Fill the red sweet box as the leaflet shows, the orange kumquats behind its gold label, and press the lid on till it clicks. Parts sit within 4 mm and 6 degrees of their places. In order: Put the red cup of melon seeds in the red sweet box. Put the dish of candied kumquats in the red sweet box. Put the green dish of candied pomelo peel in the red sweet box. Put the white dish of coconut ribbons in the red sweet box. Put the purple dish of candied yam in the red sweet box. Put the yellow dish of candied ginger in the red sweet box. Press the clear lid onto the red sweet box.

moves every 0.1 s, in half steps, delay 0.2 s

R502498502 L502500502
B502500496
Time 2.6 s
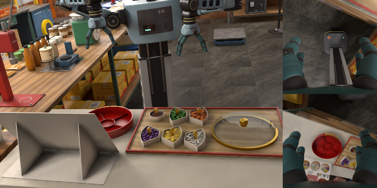C525 R440607642500600500599500514112t519434631i519566631m481566631r481434631e392560702 L549626632500600500401500486112t519566631i519434631m481434631r481566631e610582678

B509501487
R500500502 B518502473
L500500498 B528502459
B536502447
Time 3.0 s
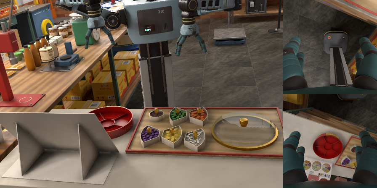C525 R438607642500600500599500511112t519434631i519566631m481566631r481434631e392560702 L547625630500600500401500489112t519566631i519434631m481434631r481566631e609582675

B542502438
B547502430
B551502424
B553502421
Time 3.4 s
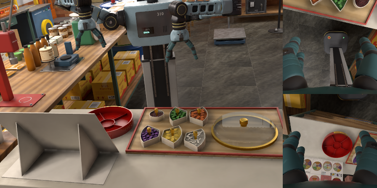C525 R426607638500600500600500496112t519434631i519566631m481566631r481434631e391560705 L532626608500600500400500504112t519566631i519434631m481434631r481566631e601582648

B553502422
B551502424
B548502429
B542502437
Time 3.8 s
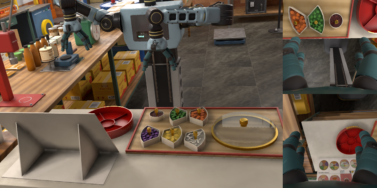C525 R408607637500600500596500474112t519434631i519566631m481566631r481434631e389560710 L505626585500600500404500527112t519566631i519434631m481434631r481566631e581582608

B536502447
B528501459
L504498504 B519501472
B509501486
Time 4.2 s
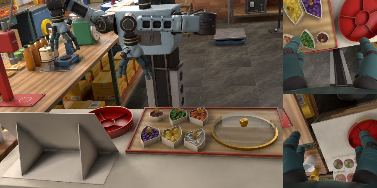C525 R394607639500600500590500457112t519434631i519566631m481566631r481434631e388560715 L480626571500600500410500543112t519566631i519434631m481434631r481566631e559581579

hold
hold
hold
hold
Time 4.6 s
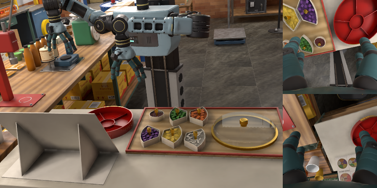C525 R391607640500600500589500454112t519434631i519566631m481566631r481434631e388560717 L475625569500600500411500546112t519566631i519434631m481434631r481566631e551581571

hold
hold
hold
hold
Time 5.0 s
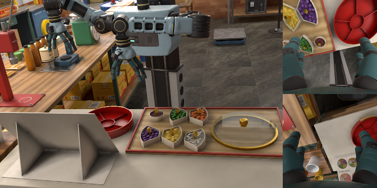C525 R391607640500600500589500454112t519434631i519566631m481566631r481434631e388560716 L475626568500600500411500546112t519566631i519434631m481434631r481566631e551582571

L506504504t500492500i500508500m500508500r500492500
L510512506t500488500i500512500m500512500r500488500
L523530515502498498500t500488500i500512500m500512500r500488500
L541550528504496498500t500489500i500511500m500511500r500489500
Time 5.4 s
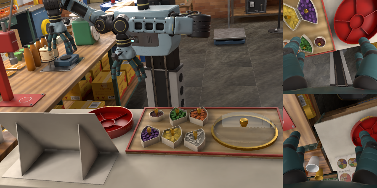C525 R392607640500600500589500454112t519434631i519566631m481566631r481434631e388560717 L475626569500600500411500546109t519562631i519437631m481437631r481563631e551582571

L559574540508494498500t500489500i500511500m500511500r500489500
L572590549510494496500t500489500i500511500m500511500r500489500
L578600553510494496500t500489500i500511500m500511500r500489500
L580604555510494496500t500489500i500511500m500511500r500489500
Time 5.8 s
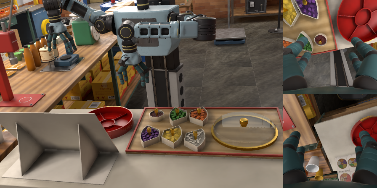C525 R391607640500600500589500454112t519434631i519566631m481566631r481434631e388560716 L482635573501600502410500544080t519547631i519451631m481451631r481549631e557585571

L576606555510494496500t500489500i500511500m500511500r500489500
L572608551508494496500t500488500i500511500m500511500r500489500
L558602542506494496500t500488500i500512500m500512500r500488500
L543594532506496496500t500489500i500512500m500512500r500488500e528528511
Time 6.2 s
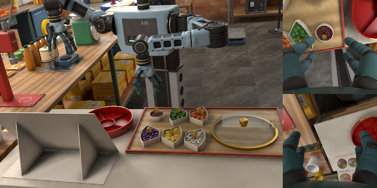C525 R392607640500600500589500454112t519434631i519566631m481566631r481434631e388560716 L495653582503600508409499541055t519534631i519463632m481463632r481537631e569593573

L525572519t500494500i500507500m500507500r500493500
L514550511t500497500i500506500m500506500r500494500
L506526504t500496499i500506499m500506499r500495499
Lt500491497i500514496m500514496r500486496
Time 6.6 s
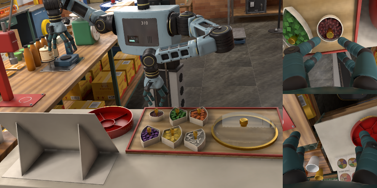C525 R392607640500600500589500454112t519434631i519566631m481566631r481434631e388560716 L502668587505599511408500539032t519523631i519474632m481474632r481526632e574599575

Lt500500499i500502500m500502500r500498500
Lt500503500
hold
Lt500502501
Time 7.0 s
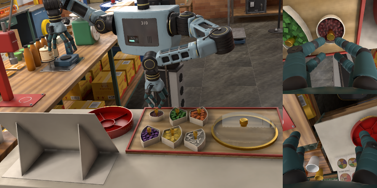C525 R392607640500600500589500454112t519434631i519566631m481566631r481434631e388560716 L502670587505599511408500539019t519518630i519483630m481483630r481518630e574600576

Lr500501500
Li500499500m500499500
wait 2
L500508502t500495500i500506500m500506500r500495500
L500518502
L500524502t500495500r500495500
L500522500t500495500i500506500m500506500r500495500
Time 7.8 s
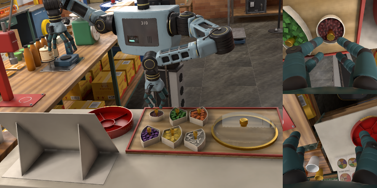C525 R392607640500600500589500454112t519434631i519566631m481566631r481434631e388560716 L502671587505599511408500539026t519521631i519479631m481479631r481521631e574600576

L500514502t500495500i500506500m500506500r500495500
L502508502t500495500i500506500m500506500r500495500
Lt500501500i500501500m500506500r500495500
Li500501499m500506500r500495500
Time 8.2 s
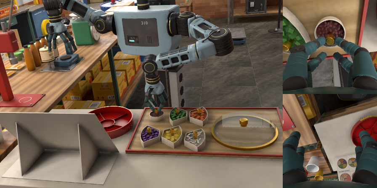C525 R392607640500600500589500454112t519434631i519566631m481566631r481434631e388560716 L502674587505599511408500539014t519515631i519485632m481486631r481515631e573601575

Lm500506500r500495500
Lr500495500
Lt500498499i500503499m500502499r500499499
Lt500486494i500521490m500519489r500482490
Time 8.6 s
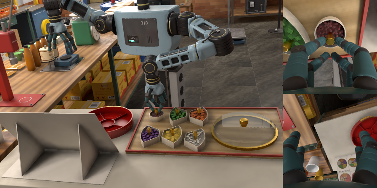C525 R392607640500600500589500454112t519434631i519566631m481566631r481434631e388560716 L502675588505599511408500539015t519516631i519485632m481493632r481509631e573602575

Lt500475487i500537477m500534474r500467476
Lt500468480i500545463m500541461r500459463
L502494500i500544464m500540462
L502488502m500539463
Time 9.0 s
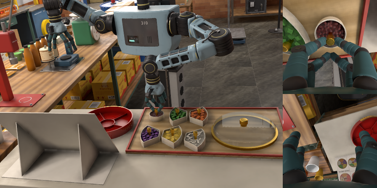C525 R392607640500600500589500454112t519434631i519566631m481566631r481434631e388560716 L502675588505599511408500539010t519514630i519487631m481496630r481506630e573602575

L502474502t500471482
L500462502
L500456502
L500458500
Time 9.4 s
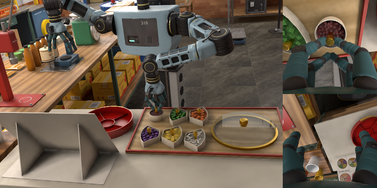C525 R392607640500600500589500454112t519434631i519566631m481566631r481434631e388560716 L502673587505599511408500539009t519513629i519488631m481497630r481506630e574601575

L502470502
hold
hold
hold
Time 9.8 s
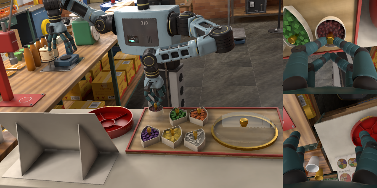C525 R392607640500600500589500454112t519434631i519566631m481566631r481434631e388560716 L502666588504599511408500539009t519513629i519488631m481497630r481506630e575599576

hold
L502492500
L502482500
L498470500
L490462502500502500500
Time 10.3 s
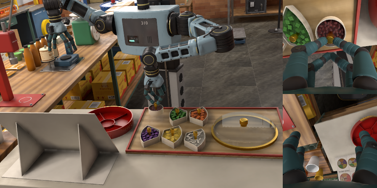C525 R392607640500600500589500454112t519434631i519566631m481566631r481434631e388560716 L502665588505599511408500539009t519513629i519488631m481497630r481506630e575598576

L466458499500508500500
L436458496500518500500
L394470492500528500500
L360480491500538500500e351488469
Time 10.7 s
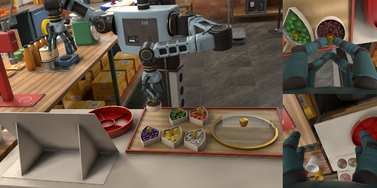C525 R392607640500600500589500454112t519434631i519566631m481566631r481434631e388560716 L499659587505599511409500541009t519513629i519488631m481497630r481506630e573597575

L336492490500544500500
L328496490498546502500
L330504492498544502500t500472483i500544463r500460465
L342510492498542504500
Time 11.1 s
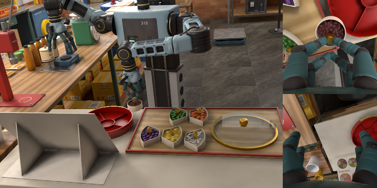C525 R392607640500600500589500454112t519434631i519566631m481566631r481434631e388560716 L476656585509599511420501560009t519513629i519488631m481497630r481506630e551595570

L374524493498534504500
L408534495498526504500
L448536496
L478532497498508504500
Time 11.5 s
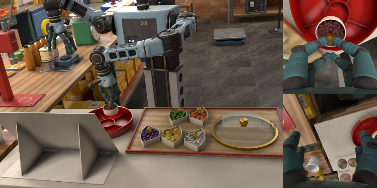C525 R391607640500600500589500454112t519434631i519566631m481566631r481434631e388560716 L450658584511599509436500577009t519513629i519488631m481497630r481506630e523596574

L496520498
hold
hold
hold
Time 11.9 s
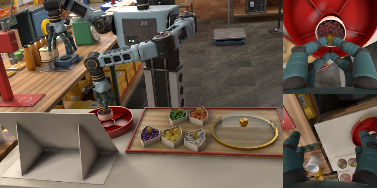C525 R392607640500600500589500454112t519434631i519566631m481566631r481434631e388560716 L445663583510599508440500580009t519513629i519488631m481497630r481506630e516599577

hold
hold
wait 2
L504498500
hold
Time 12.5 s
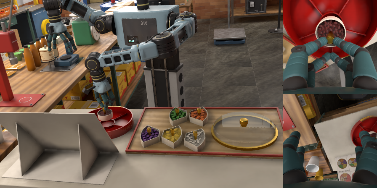C525 R391607640500600500589500454112t519434631i519566631m481566631r481434631e388560716 L445664583510599507440500580009t519513629i519488631m481497630r481506630e516599577

hold
L504504502
L504510502
L504522502
L502532502t500472484i500544462
L502540502
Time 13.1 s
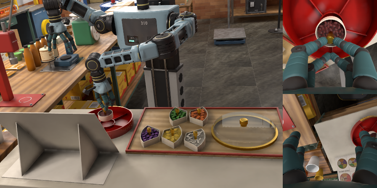C525 R391607640500600500589500454112t519434631i519566631m481566631r481434631e388560716 L446665583510599507440500580009t519513629i519488631m481497630r481506630e516600577

L502540502t500478489i500537474m500532475r500467476
L504534502t500492497i500514494m500513493r500488494
L504526500t500501500i500499500m500499500r500501500
Lt500503500i500497500m500497500r500503500
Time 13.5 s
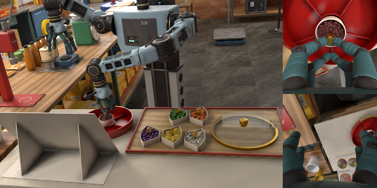C525 R391607640500600500589500454112t519434631i519566631m481566631r481434631e388560716 L445671583510599507440500580009t519513629i519487631m481497630r481506630e516603578

L502508500t500505500i500495500m500495500r500505500
Lt500509500i500493499m500486500r500511500
Lt500510501i500494500r500511501
Lt500507501m500489501
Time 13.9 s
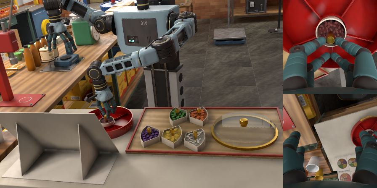C525 R391607640500600500589500454112t519434631i519566631m481566631r481434631e388560716 L445674583510599507440500580018t519518630i519484631m481493630r481510630e516604578

Lt500499501
Lt500496500m500497500r500503500
Lt500496500m500498500
L504492502m500498500
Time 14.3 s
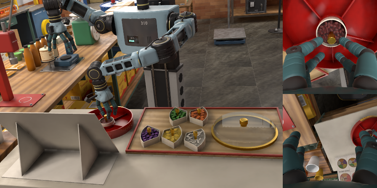C525 R391607640500600500589500454112t519434631i519566631m481566631r481434631e388560716 L445674583510599507440500580029t519524631i519479631m481481631r481520631e516604578

L504484502r500501500
L504470502
L506456500500498500500
L522446499500494500500
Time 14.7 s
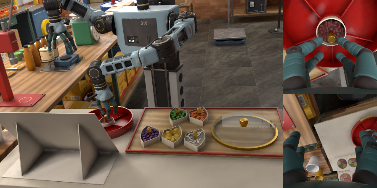C525 R391607640500600500589500454112t519434631i519566631m481566631r481434631e388560716 L446673583510599507440500580026t519521631i519479631m481479631r481521631e516604578

L544444498502488500500
L578454497502478500500
L612470494504468502500
L638484491506460500500
